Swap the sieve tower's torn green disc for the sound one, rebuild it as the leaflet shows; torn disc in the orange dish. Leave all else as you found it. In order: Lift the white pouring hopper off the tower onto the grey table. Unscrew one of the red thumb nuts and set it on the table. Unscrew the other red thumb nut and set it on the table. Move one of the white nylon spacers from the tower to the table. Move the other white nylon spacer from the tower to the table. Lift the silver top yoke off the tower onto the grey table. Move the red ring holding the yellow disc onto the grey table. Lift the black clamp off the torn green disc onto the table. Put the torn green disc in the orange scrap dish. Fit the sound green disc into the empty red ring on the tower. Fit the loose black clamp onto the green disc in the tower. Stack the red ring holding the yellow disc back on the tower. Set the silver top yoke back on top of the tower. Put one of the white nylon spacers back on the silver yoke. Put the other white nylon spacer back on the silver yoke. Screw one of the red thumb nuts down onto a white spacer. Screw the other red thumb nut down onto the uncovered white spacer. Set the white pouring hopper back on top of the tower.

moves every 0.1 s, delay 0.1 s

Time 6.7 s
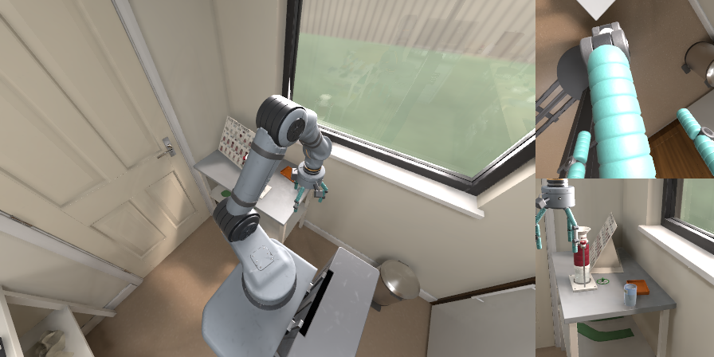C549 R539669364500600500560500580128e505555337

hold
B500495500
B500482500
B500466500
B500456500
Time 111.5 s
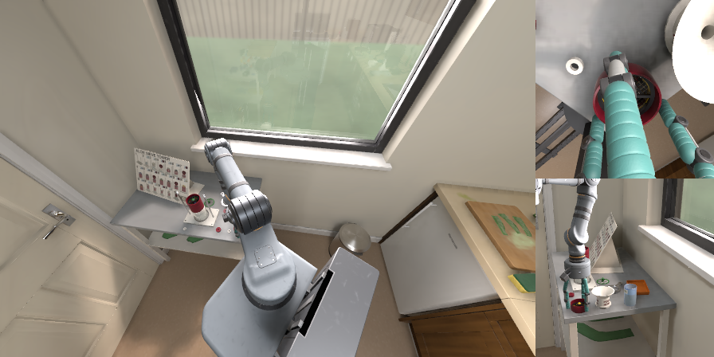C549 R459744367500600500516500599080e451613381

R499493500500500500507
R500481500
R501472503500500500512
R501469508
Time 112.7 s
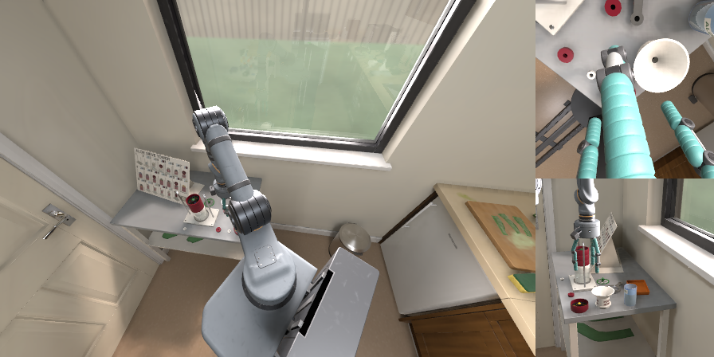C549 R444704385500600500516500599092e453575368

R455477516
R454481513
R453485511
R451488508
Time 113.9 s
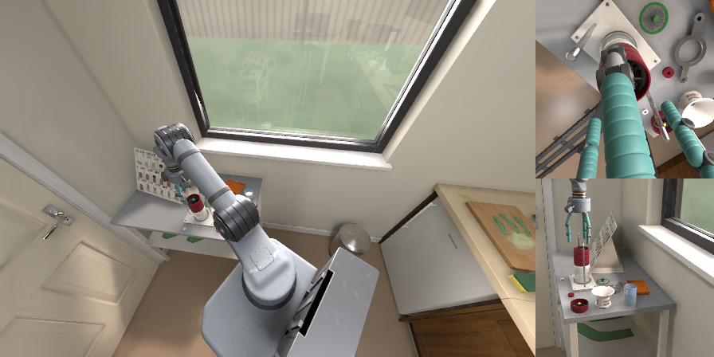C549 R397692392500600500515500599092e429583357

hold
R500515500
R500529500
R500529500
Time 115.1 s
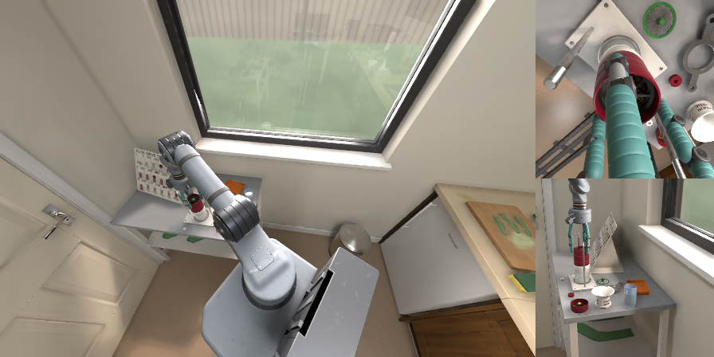C549 R397705392500600500516500599074e427591360

R500490500500499500490
R500478500
R502470500500500500500
R503467499
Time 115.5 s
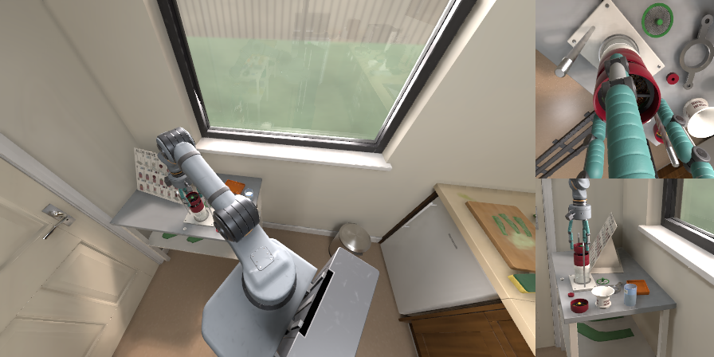C549 R397699392500600500515500599073e428588359

R506462498
R510458498
R516457498
R522462496
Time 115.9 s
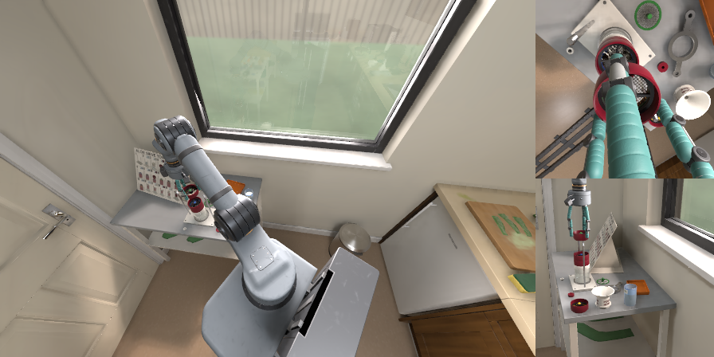C549 R400682391499600500515500599073e433576355

R529477495
R533494495
R526510496
R516520498
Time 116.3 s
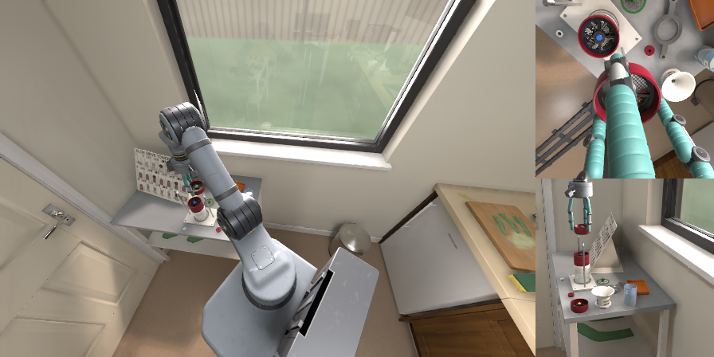C549 R412674389499600500516500599073e442566352

R507525499
R502523500
R500518500
R500512500
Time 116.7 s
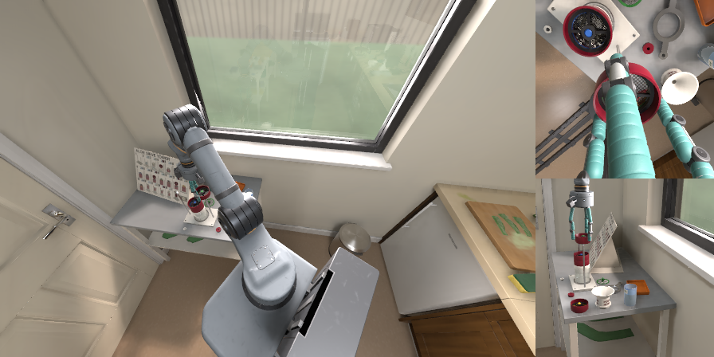C549 R416685388500600500516500599073e442569356

hold
hold
hold
R500500500
R500499500
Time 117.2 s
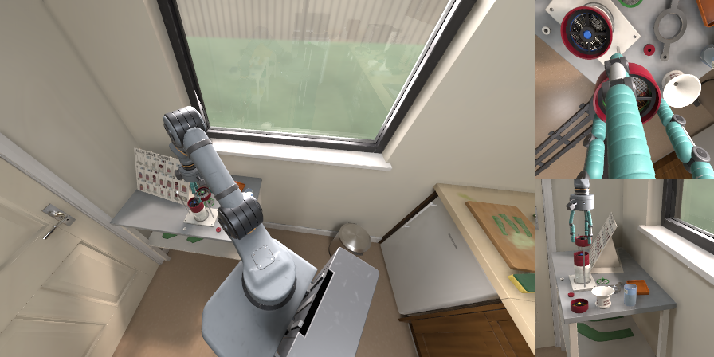C549 R415686389500600500516500599073e441570356

R500495500
R500489500
R500484500
R498481500
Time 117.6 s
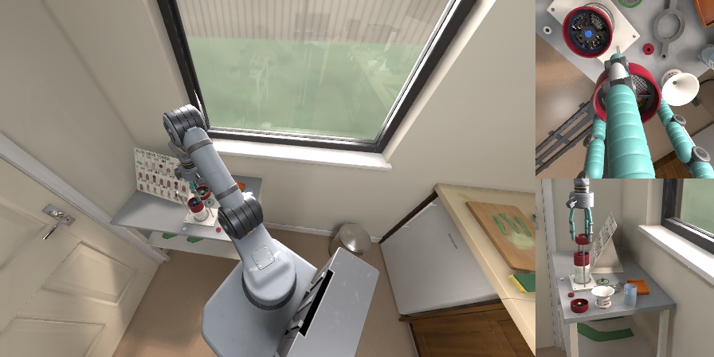C549 R415682389500600500515500599073e443568355

R487483502
R474490504
R464504505
R462518506
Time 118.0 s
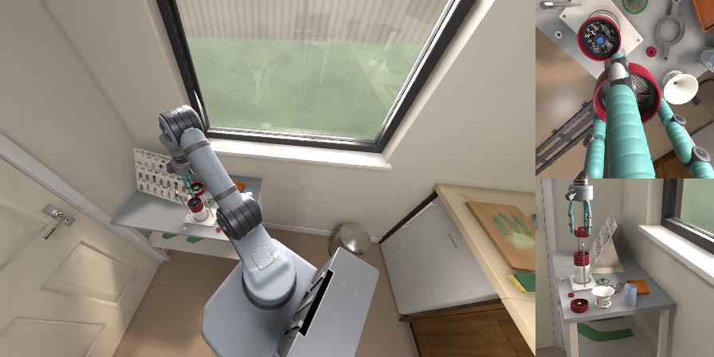C549 R406678390500600499516501599073e437571354

R472533505
R483541503
R493538502
R497532501
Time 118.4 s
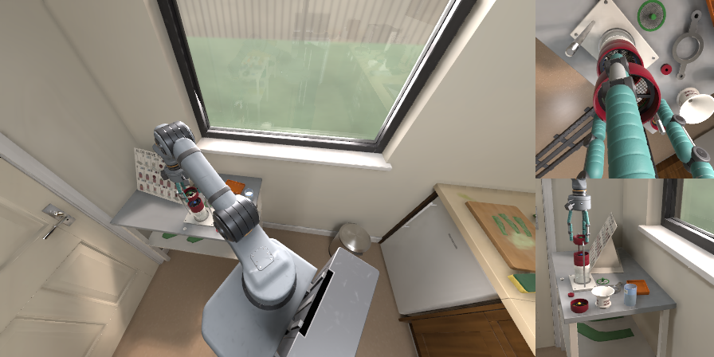C549 R397692391501600499515501599073e430581357

R499525501
R500520500
R500515500
R500510500
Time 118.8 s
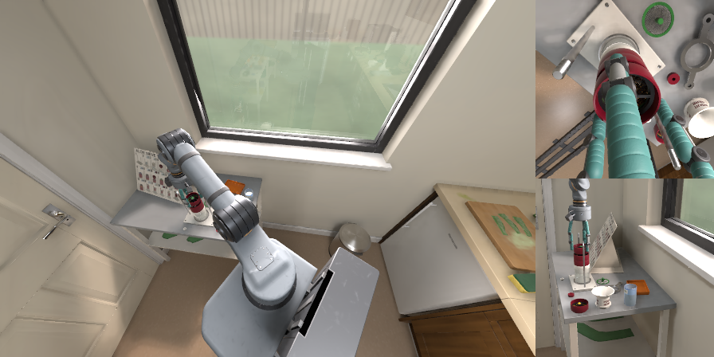C549 R397703392500600500516500599073e427590360

R501506500
R501504500
hold
hold
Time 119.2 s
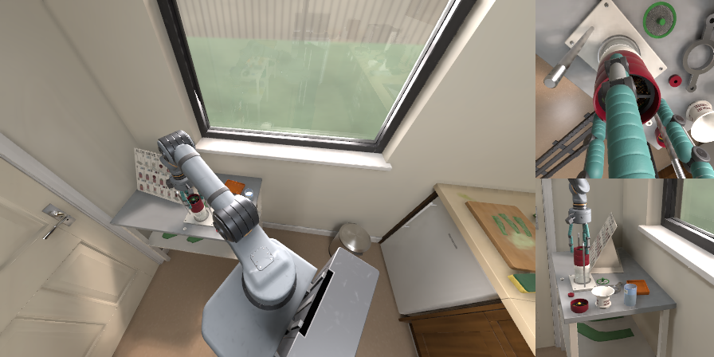C549 R397705392500600500516500599073e427591360

R500501500500500500510
R500501500500500500507
hold
hold
R500498500500500500507
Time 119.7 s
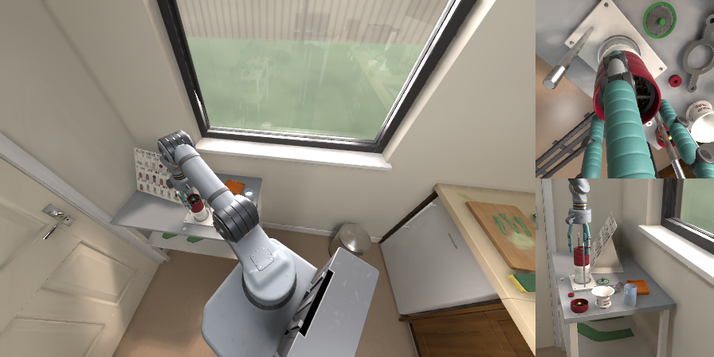C549 R397705392500600500516500599081e427591360

R500487500
R500477500500500500460
R500476500500500500460
R500481500500500500460
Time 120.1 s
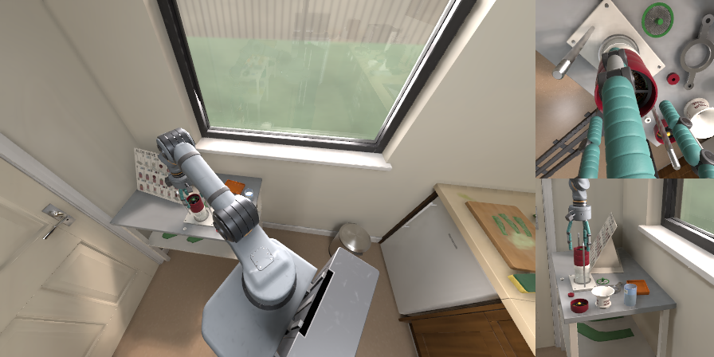C549 R397698392500600500516500599086e428586359

R500490500500500500460
R500497500500500500460
R500500500500500500464
hold
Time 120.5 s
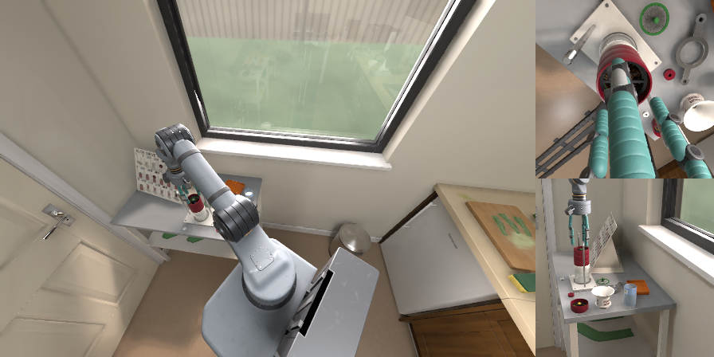C549 R397695392500600500515500599059e429584358

hold
hold
hold
hold
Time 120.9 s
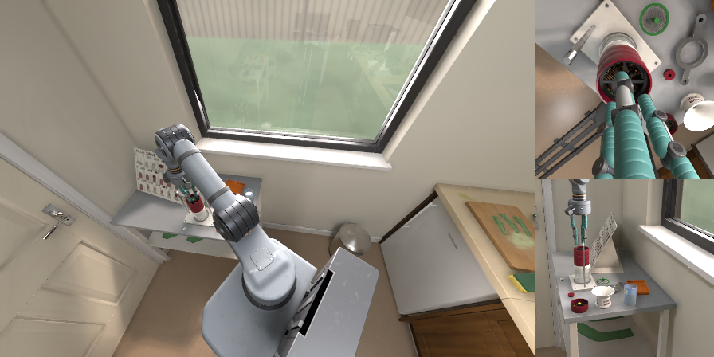C549 R397695392500600500515500599032e429584358

R500510500
R500519500
R500519500
R500513500500500500485
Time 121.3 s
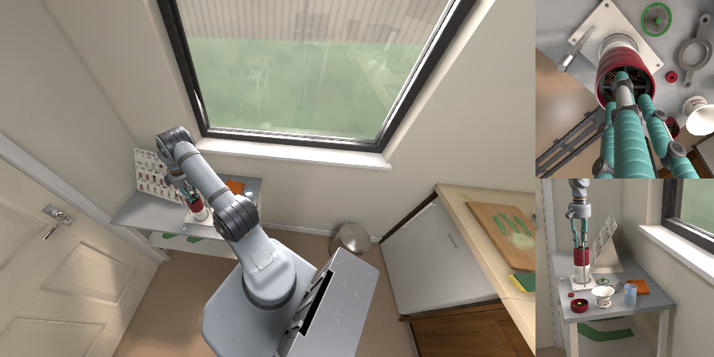C549 R397700392500600500515500599032e428587359

R500507500
R500504500
R500502500
hold
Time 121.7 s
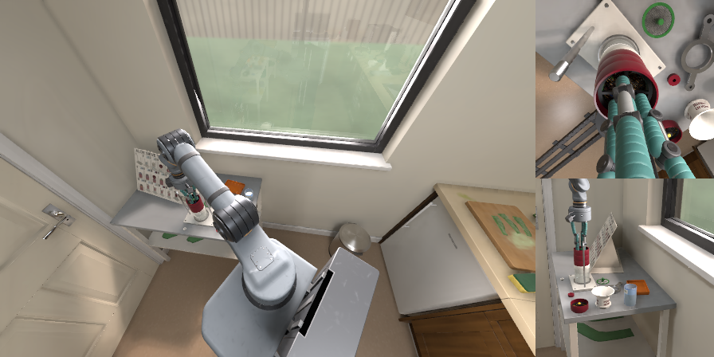C549 R397703392500600500515500599021e427589360

hold
R500502500500500500494
hold
hold
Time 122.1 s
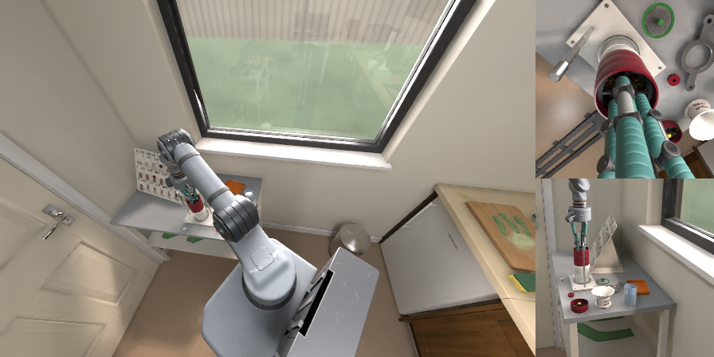C549 R397703392499600500516500599020e427589360

R500494500
R500486500
R500479500
R502475498
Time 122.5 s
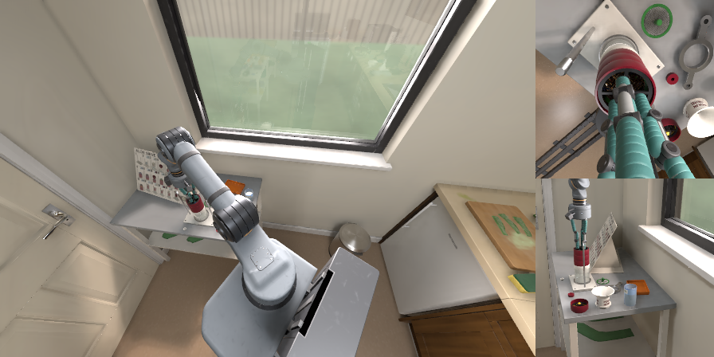C549 R397698392499600500515500599020e428586358

R506472492
R511472484
R517469476
R524469471499500499500
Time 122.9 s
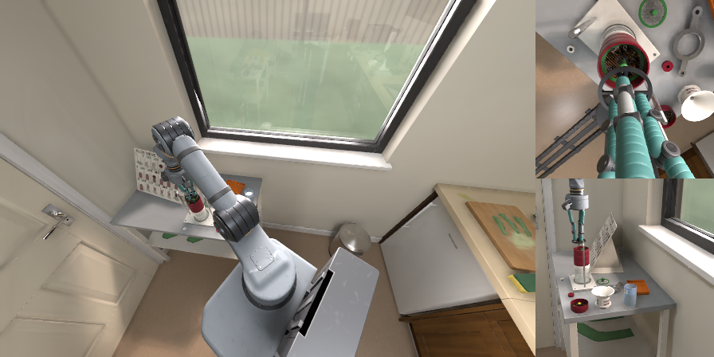C549 R400687387499600501515499599020e432577355

R533481472
R538499476
R536520485
R533536494
